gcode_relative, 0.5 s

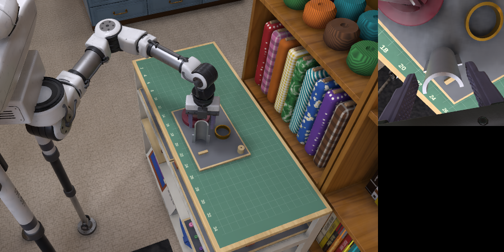R 694 116 102, -1 -1 -100, 99 -12 -1, 63. Camera 588 -737 1093, 5 65 -76, 100 -6 1

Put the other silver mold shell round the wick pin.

G91 G1 X0.0 Y0.6 Z-6.2 A0.0 B0.0 C0.0 S41.3
